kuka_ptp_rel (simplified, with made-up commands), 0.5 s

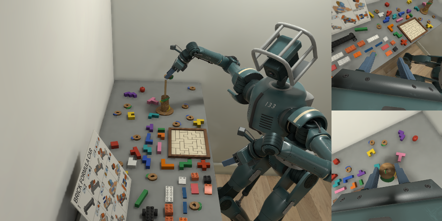R joints 108 115 -79 122 -107 88 39, 308 -577 236, 49 -36 -79, -60 -80 -1, 43. L joints 88 78 -66 114 -58 72 -32, 419 235 258, 24 -66 -71, -94 -34 0, 62. Torso joints 298. Base. Camera 1148 1181 1135, -37 -78 -50, -91 41 3

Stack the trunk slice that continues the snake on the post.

R: PTP_REL {A1 -0.90, A2 0.37, A3 -3.99, A4 -0.64, A5 -2.13, A6 -4.39, A7 0.46}
R: GRIP(36.8)
L: PTP_REL {A1 0.01, A2 -0.07, A3 -0.01, A4 -0.06, A5 -0.03, A6 0.03, A7 0.03}
